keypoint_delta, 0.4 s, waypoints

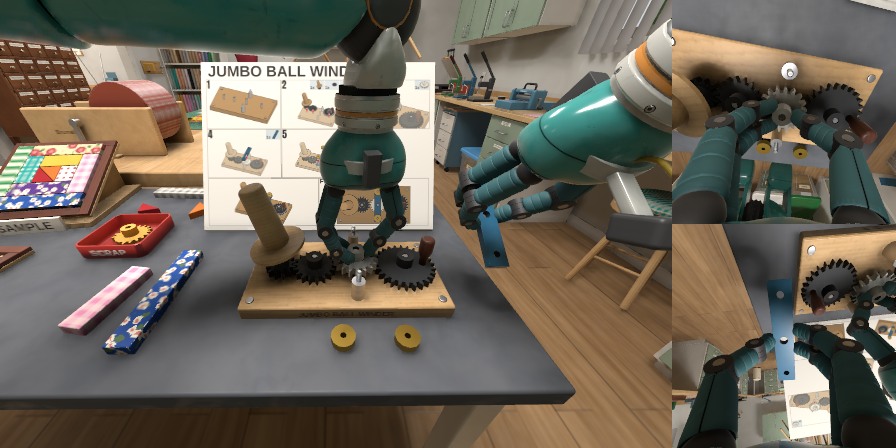R 173 135 239, -9 83 56, -100 -9 -3, 17, tips 0 -17 146, 12 16 147, -12 17 146. L 28 193 250, 0 100 0, 99 0 13, 12, tips 0 15 145, 12 -15 146, -12 -14 146. Base. Head 0 32. Camera 251, 0 53 85, 100 0 0

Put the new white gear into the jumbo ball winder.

R499500500486498500515501501t500514495i500487495m500492498 L500510500488500498512500501t500489496i500511496m500509497 B500500500 E503497
